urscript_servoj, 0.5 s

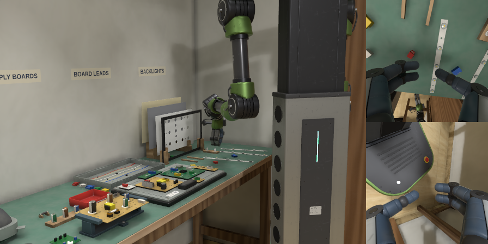R joints 31 -11 31 0 -30 -98, 127 -146 555, 13 66 -74, 39 65 65, 28, tips 0 -23 129, 12 22 131, -12 22 131. L joints 7 -16 109 30 -62 131, 419 208 864, 4 -3 -100, 82 -57 5, 28, tips 0 23 130, 12 -22 131, -12 -22 130. Torso joints 734. Base. Camera -1396 683 1267, 98 -16 -15, -16 -99 -2
servoj([0.5329, -0.1873, 0.5453, -0.0055, -0.5286, -1.7071]) # right
rq_move(198) # right
set_thumb([0.000, -0.023, 0.129]) # right
set_index([0.012, 0.022, 0.131]) # right
set_middle([-0.012, 0.022, 0.131]) # right
servoj([0.1188, -0.2868, 1.9060, 0.5321, -1.0793, 2.2949]) # left
rq_move(198) # left
set_thumb([0.000, 0.023, 0.130]) # left
set_index([0.012, -0.022, 0.131]) # left
set_middle([-0.012, -0.022, 0.130]) # left
set_torso([0.734])
set_base([0.000, 0.000, 0.0000])

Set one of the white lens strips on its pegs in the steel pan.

servoj([0.0147, -0.2052, 1.7189, 0.5131, -0.9314, 2.3363]) # left
set_base([0.000, 0.000, -0.0001])
